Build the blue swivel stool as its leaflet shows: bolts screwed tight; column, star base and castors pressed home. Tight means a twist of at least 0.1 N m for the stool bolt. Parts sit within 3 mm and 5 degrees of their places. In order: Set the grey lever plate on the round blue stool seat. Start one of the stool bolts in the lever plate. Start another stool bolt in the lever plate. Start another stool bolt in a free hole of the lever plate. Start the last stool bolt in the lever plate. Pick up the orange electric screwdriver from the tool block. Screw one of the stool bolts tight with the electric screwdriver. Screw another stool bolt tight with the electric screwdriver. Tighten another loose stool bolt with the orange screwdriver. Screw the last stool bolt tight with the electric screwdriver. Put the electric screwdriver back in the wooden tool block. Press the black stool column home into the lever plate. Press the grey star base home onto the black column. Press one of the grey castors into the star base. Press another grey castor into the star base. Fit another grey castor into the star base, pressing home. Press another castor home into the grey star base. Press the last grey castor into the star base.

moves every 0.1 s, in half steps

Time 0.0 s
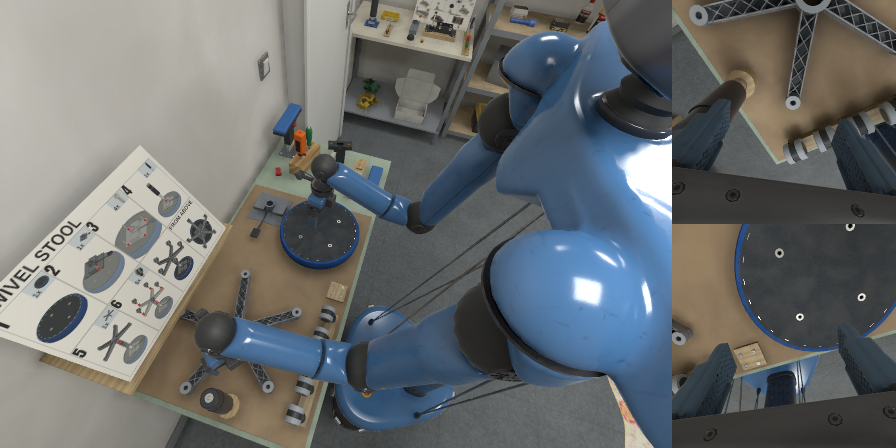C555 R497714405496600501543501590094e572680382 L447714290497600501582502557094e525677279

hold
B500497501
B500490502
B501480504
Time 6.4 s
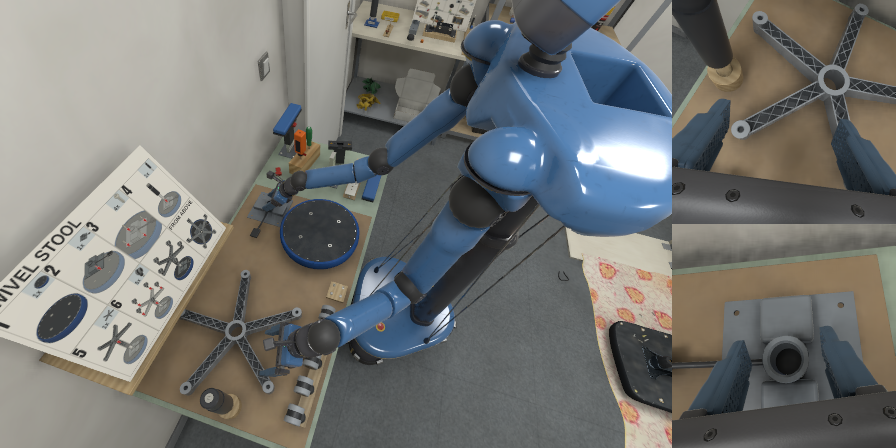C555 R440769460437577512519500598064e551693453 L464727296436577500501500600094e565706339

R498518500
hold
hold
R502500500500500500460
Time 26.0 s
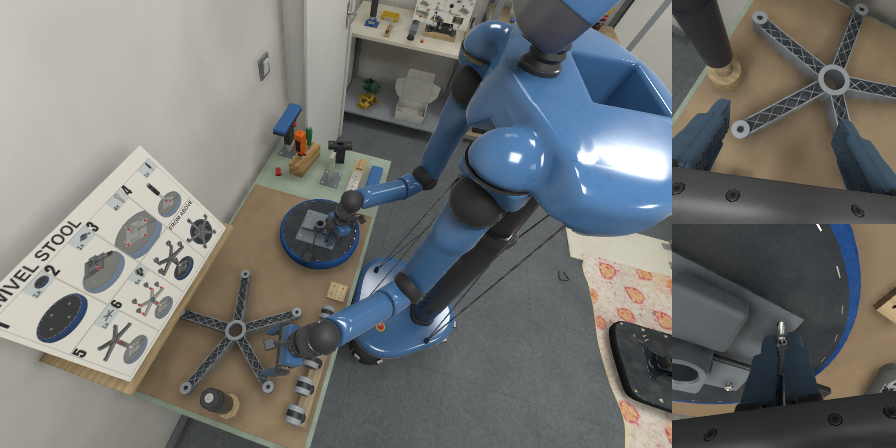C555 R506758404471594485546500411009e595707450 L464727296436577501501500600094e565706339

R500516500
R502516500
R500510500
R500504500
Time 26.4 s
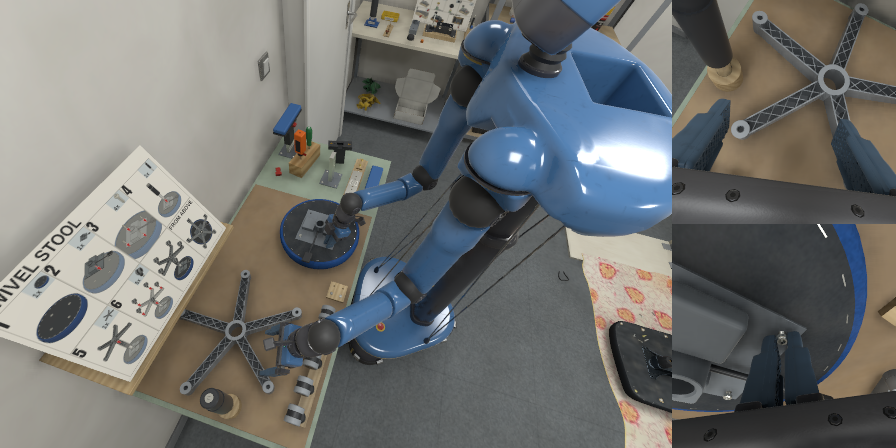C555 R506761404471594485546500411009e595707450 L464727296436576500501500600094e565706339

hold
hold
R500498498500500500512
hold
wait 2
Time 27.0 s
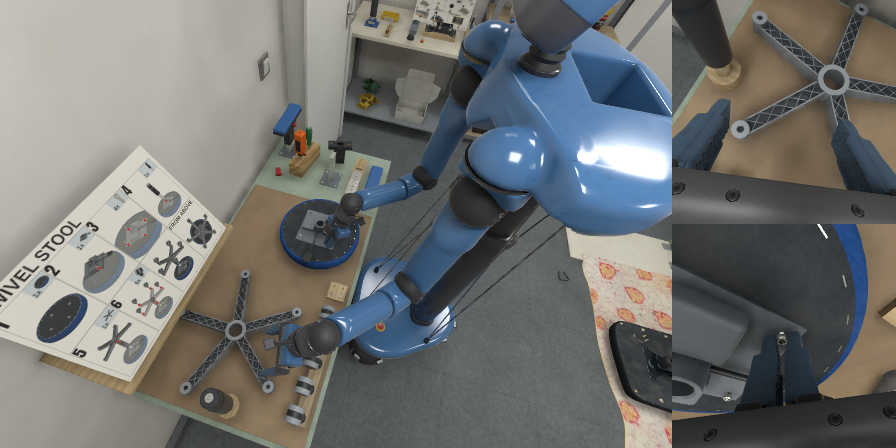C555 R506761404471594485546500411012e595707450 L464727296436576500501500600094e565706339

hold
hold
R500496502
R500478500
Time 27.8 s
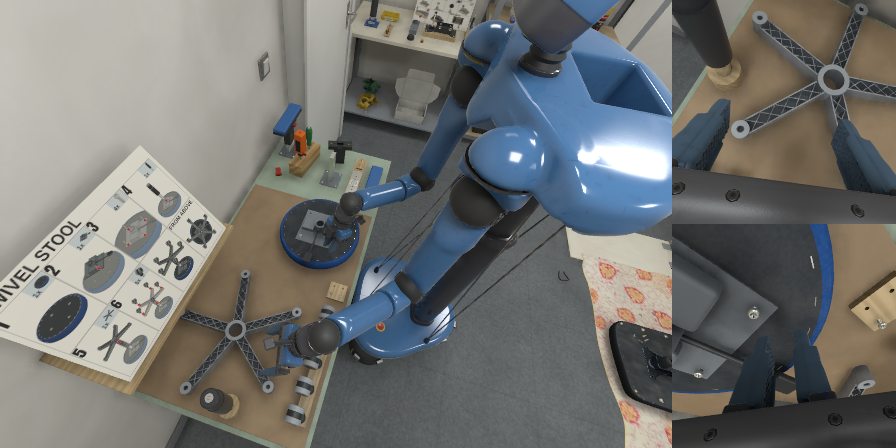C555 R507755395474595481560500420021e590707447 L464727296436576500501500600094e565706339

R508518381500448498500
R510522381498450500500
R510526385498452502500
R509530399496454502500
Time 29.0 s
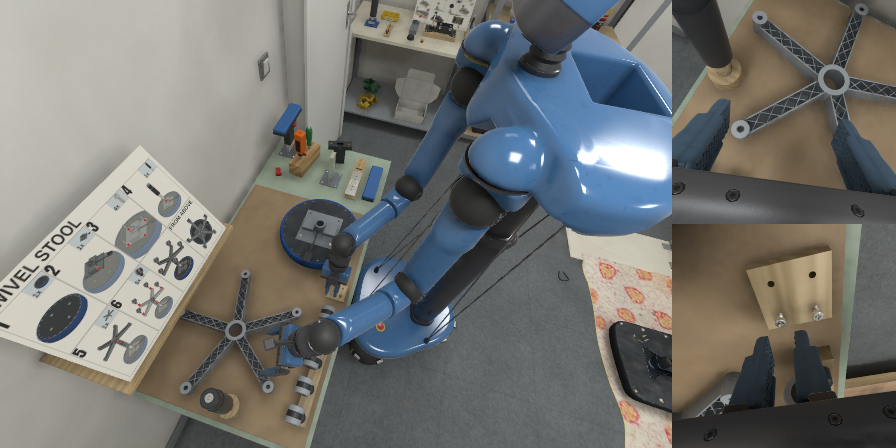C555 R510768357489594468595500468021e575701429 L464727296436576500501500600094e565706339

R500524502498502502500
R500524502
R500520502
R500512500
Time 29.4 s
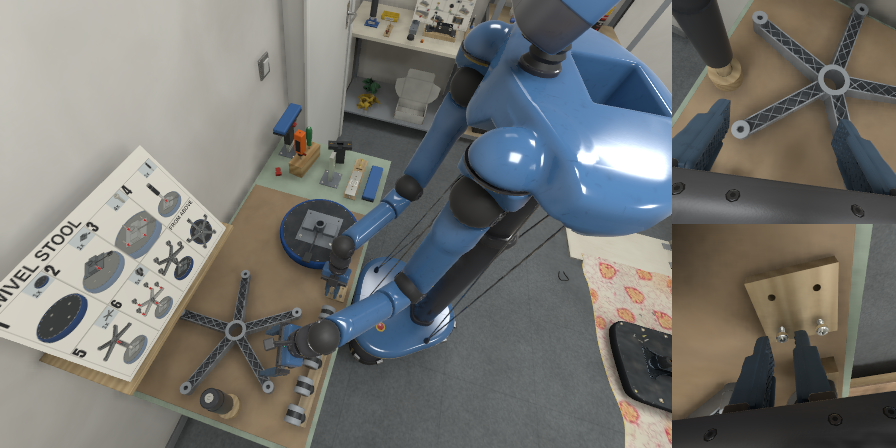C555 R510773357488594467594501467021e575701429 L464727296436576500501500600094e565706339

hold
hold
R500498500500500500479
hold
hold
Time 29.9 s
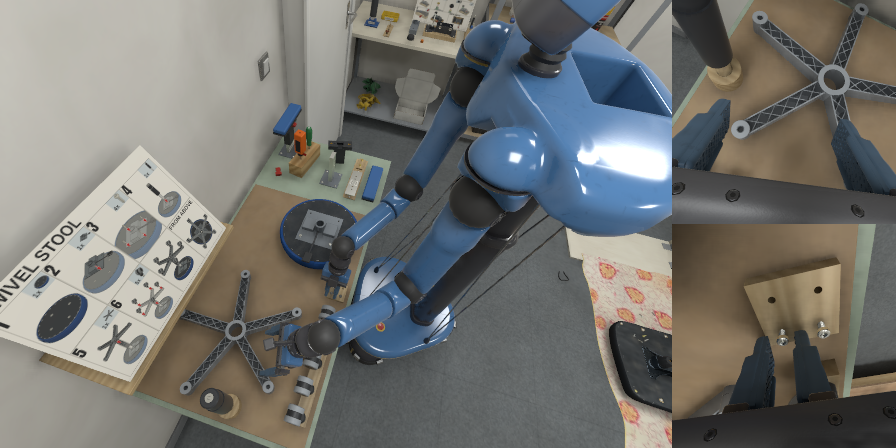C555 R510773357488594467594501467021e575700429 L464727296436576501501500600094e565706339

hold
hold
hold
hold
hold
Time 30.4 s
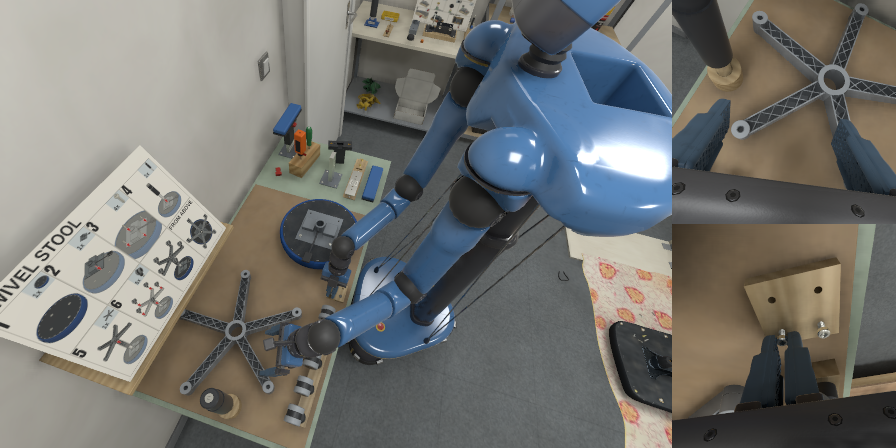C555 R510773357488594467594501467009e575700429 L464727296436576501501500600094e565706339

R500478502
R500456508500504500500
R504446536500518498500
R505444568502532496500
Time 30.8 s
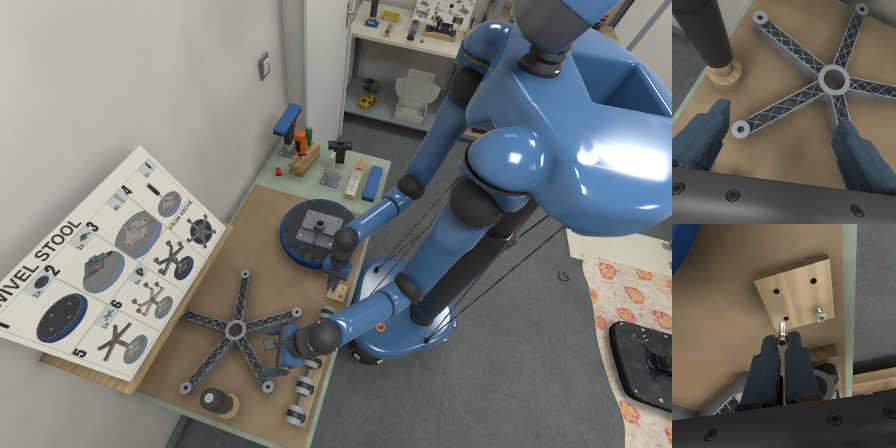C555 R511764363486594468591500459009e578702433 L464727296436577501501500600094e565706339

R509446594502538494500
R510452610500540494500
R510460616500542496500
R510468618502542498500
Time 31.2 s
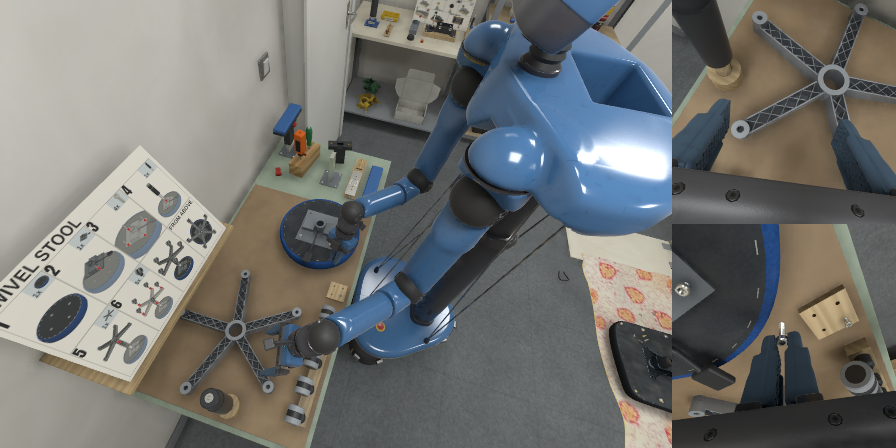C555 R512754386480594473574497433009e589706445 L464727296436576501501500600094e565706339

R508474622504540500500
R508478624504540500500
R508484624502542500500
R508490626502544502500
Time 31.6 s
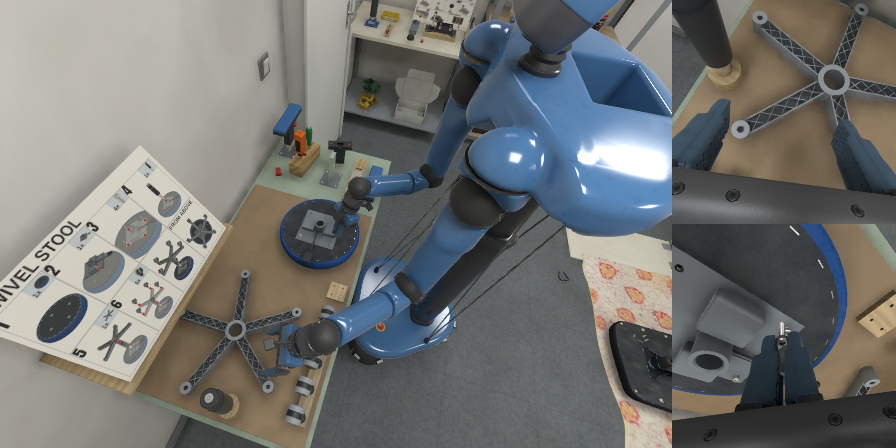C555 R514749413473595482551498414009e601707453 L464727296436576501501500600094e565706339

R508500620502546504500
R507510608502544506500
R504522578502534504500
R502528544502524504500
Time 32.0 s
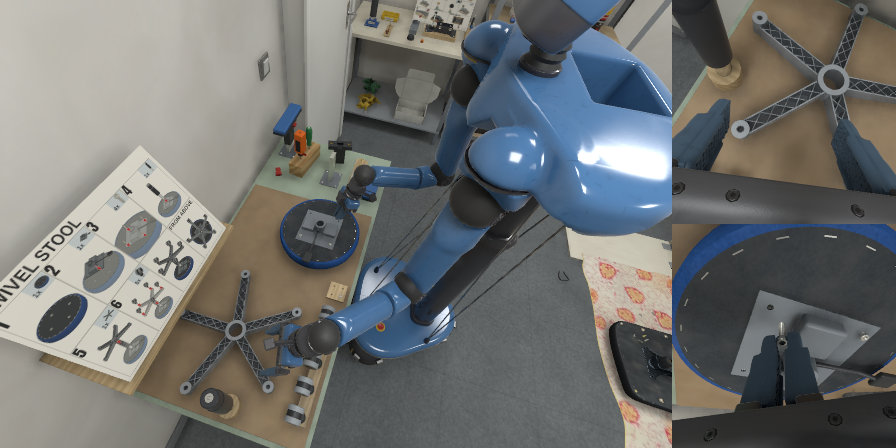C555 R515752433467594491524499403009e612707455 L464727296436576501501500600094e565706339

R501530518
R500524506500504502500
R500514502
hold
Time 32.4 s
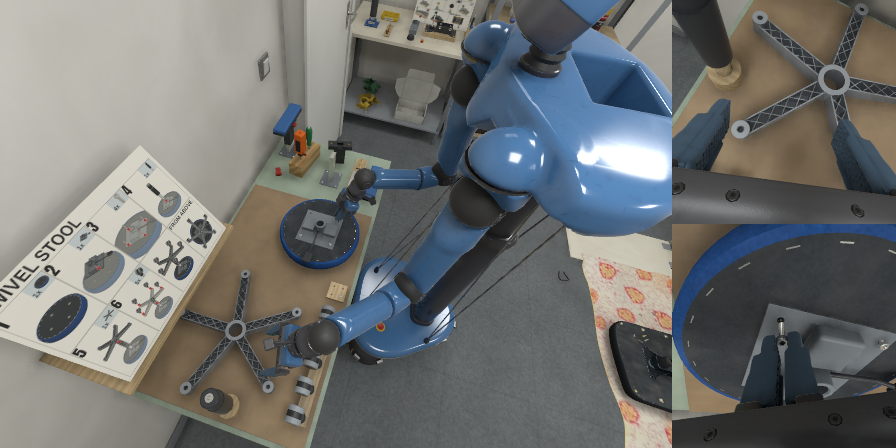C555 R515756434465593493521500402009e614706456 L464727296436577501501500600094e565706339

hold
hold
R500504498502500500500
R500510498
R500512500502500500500
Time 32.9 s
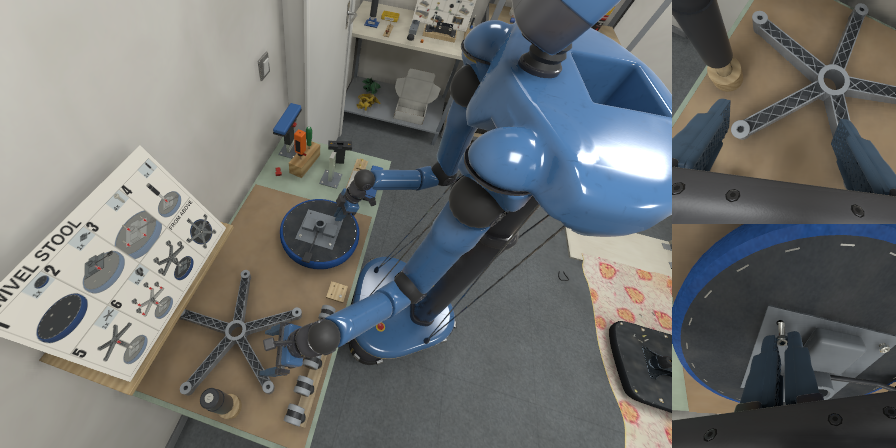C555 R515757434465594493521501402009e614707456 L464727296436576501501500600094e565706339

R500512502
R500514500
R500520500
hold
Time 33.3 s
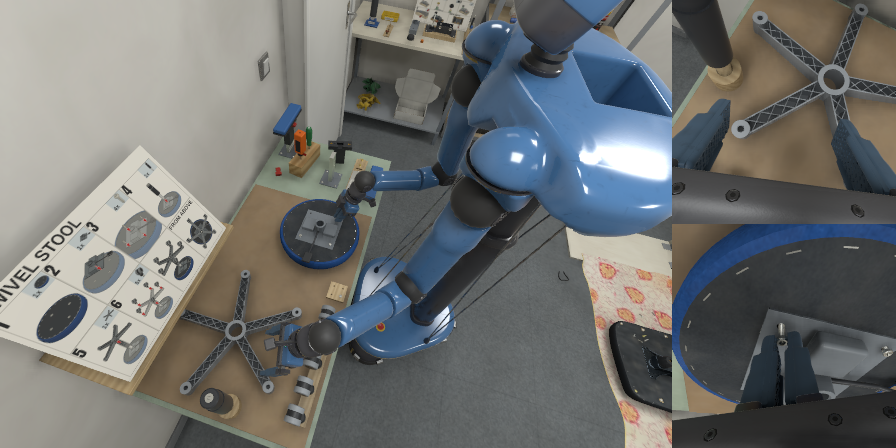C555 R515758434464593494521502402009e614706456 L465727296435576501501500600094e565706339

hold
R500522502500500498500
hold
hold
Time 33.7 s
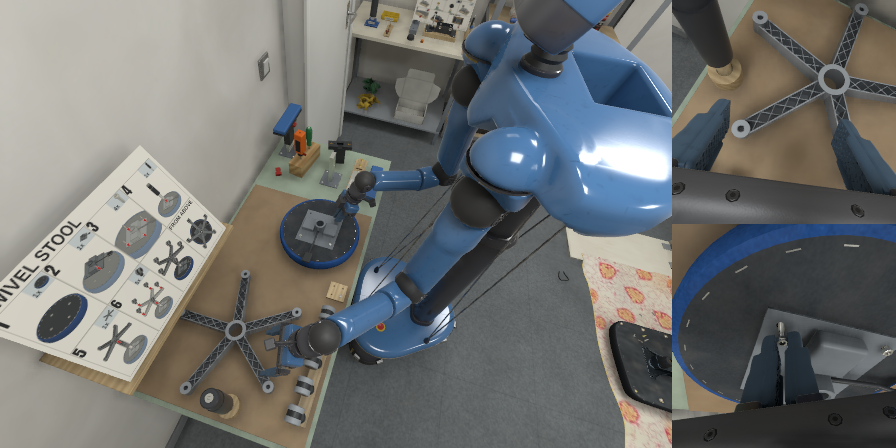C555 R515758434464593494521502402009e614706456 L465727296435576501501500600094e565706339

R502510502
R504500502
R502490502
R502484500
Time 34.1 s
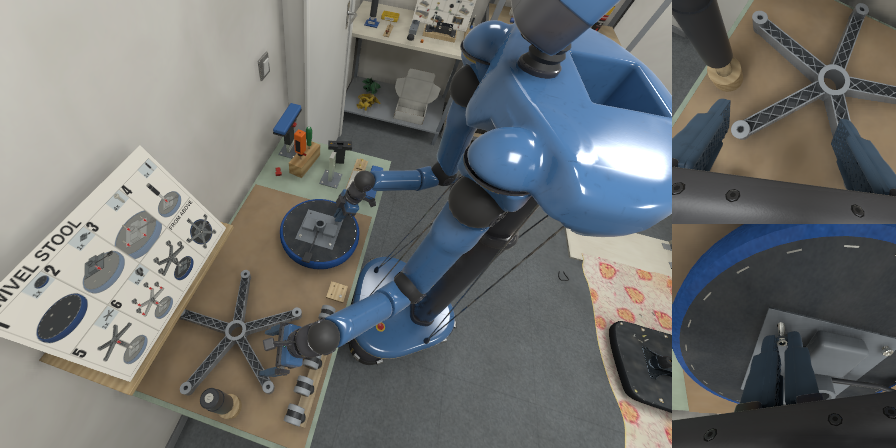C555 R515758434465593494521502402009e614707456 L464727296436577500501500600094e565706339

R502486500
hold
R500498500
hold
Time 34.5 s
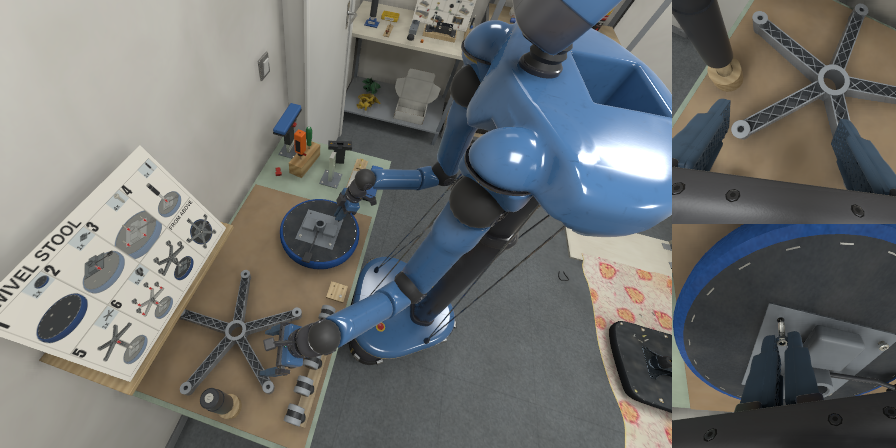C555 R516756434465593494521502402009e614707456 L464727296436576501501500600094e565706339

hold
R498504500498500504500
R498508500496500506500
R500512500496500504500
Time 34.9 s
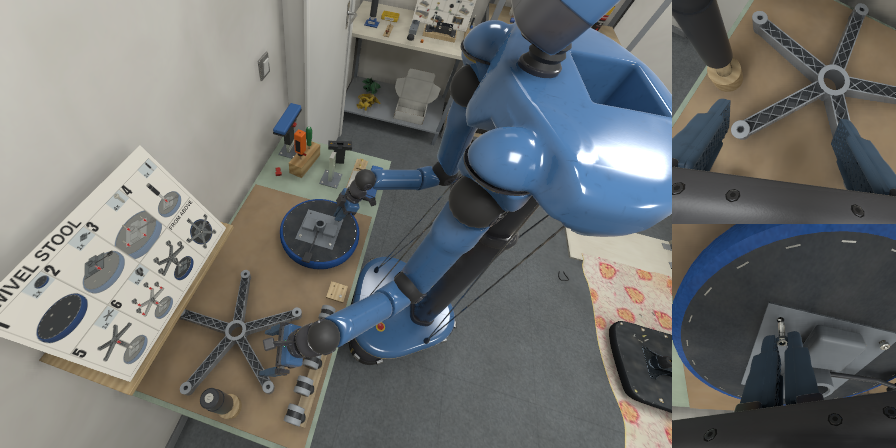C555 R515756434463593493521501402009e615706456 L464727296436577500501500600094e565706339

R500514500
R500516500
R500518500
R500520500
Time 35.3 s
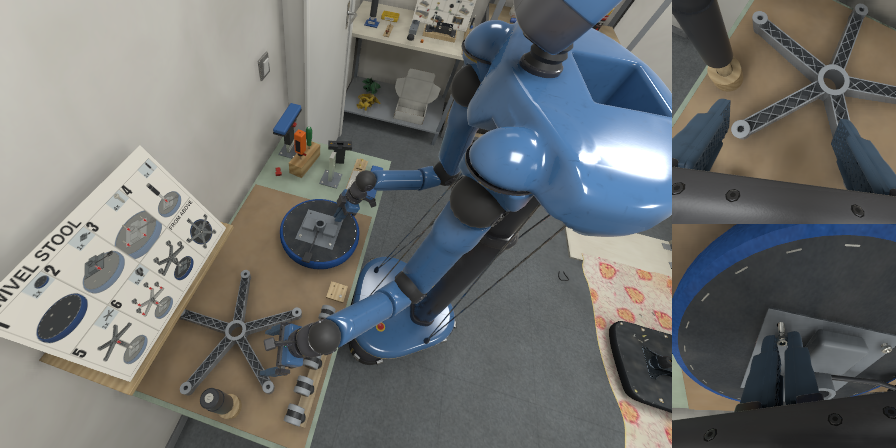C555 R515758434461592492521500402009e615706456 L465727296435576501501500600094e565706339

hold
hold
R500510502
R502500502
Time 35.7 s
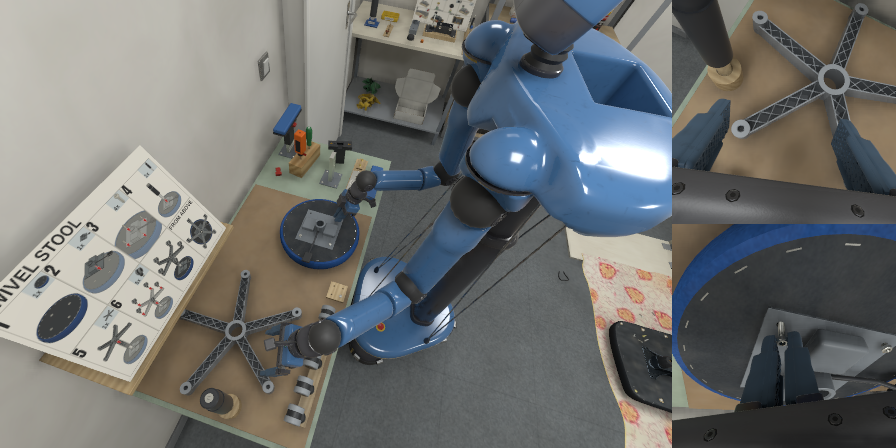C555 R515758434461592492521500402009e616706456 L465727296436576501501500600094e565706339

R502490500
R500482500
R500486500
hold
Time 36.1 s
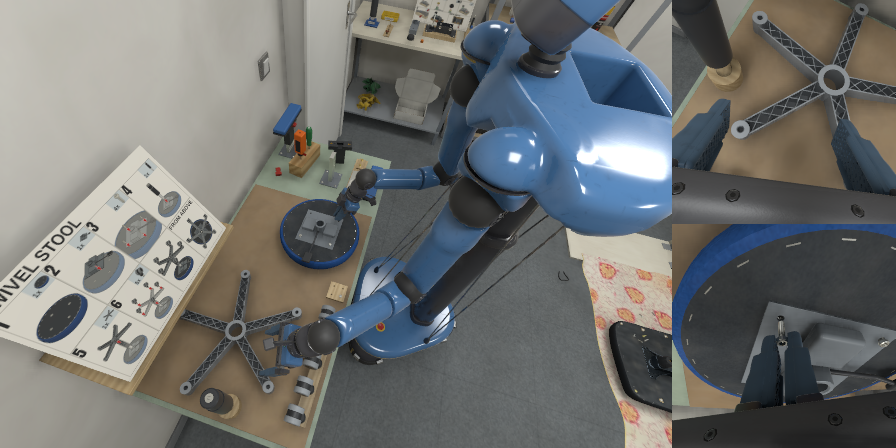C555 R515756434462592492521500402009e615706456 L464727296436576500501500600094e565706339

R500498500
hold
hold
R502504500500500504500
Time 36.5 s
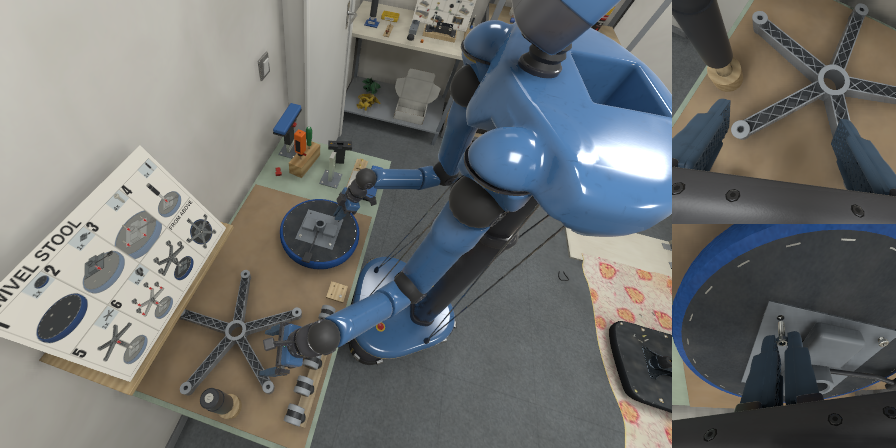C555 R515756434462592492521500402009e615706456 L464727296436577500501500600094e565706339

R504508500500500508500
R502512500500500508500
R502514500
R500518500
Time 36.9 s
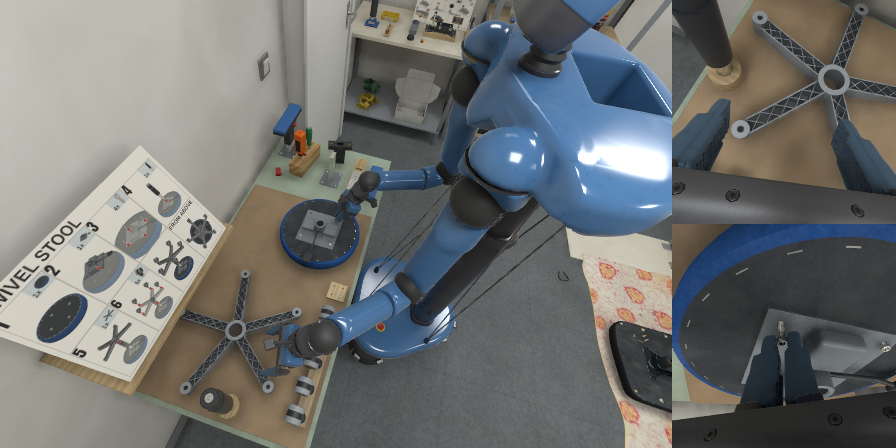C555 R515758434458590492521501402009e618706457 L464727296436576501501500600094e565706339

R500518500
R500510500
hold
hold
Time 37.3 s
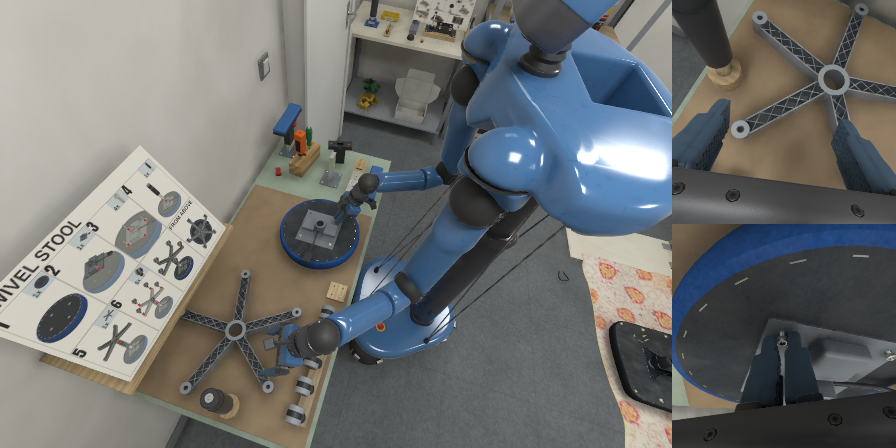C555 R515761434458591492521501402009e618706457 L464727296436577500501500600094e565706339

hold
R500498500500500500512
hold
R500500500
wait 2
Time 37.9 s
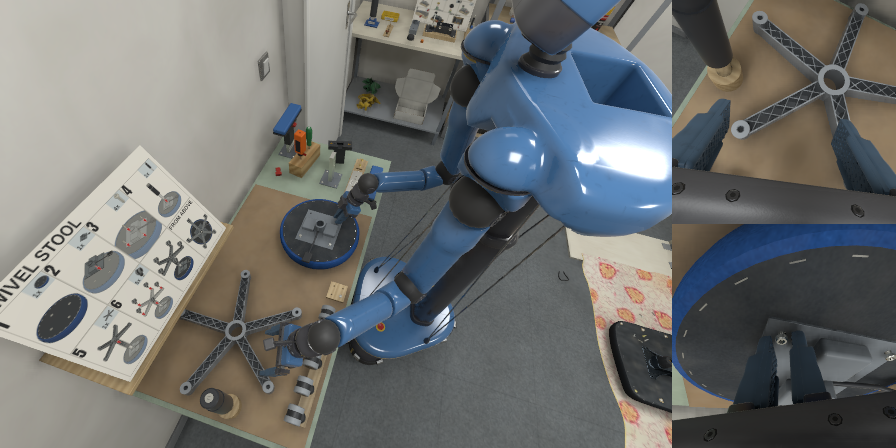C555 R515761434458591492521501402021e618706457 L464727296436576501501500600094e565706339

hold
R500486500500498498500
R500464496500494498500
R502456470504478496500
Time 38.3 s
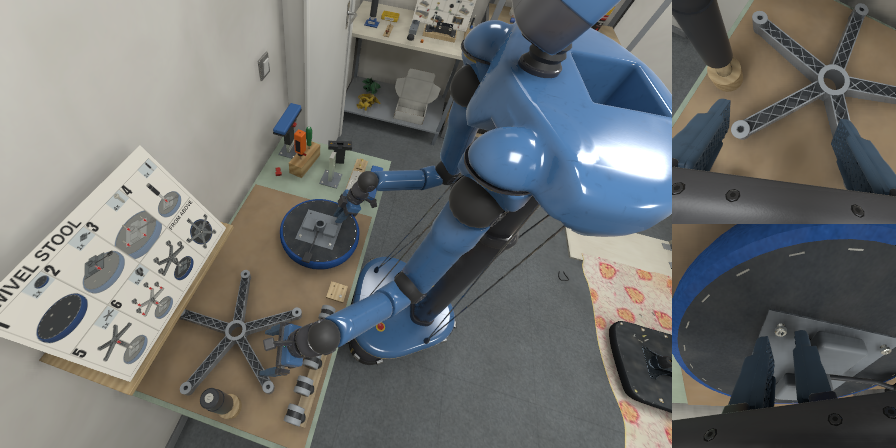C555 R515757434459591491523501403021e617706457 L464727296436576500501500600094e565706339

R508464427509450490500
R509480395511432487500
R506496378509428488500
R506508372505430490500
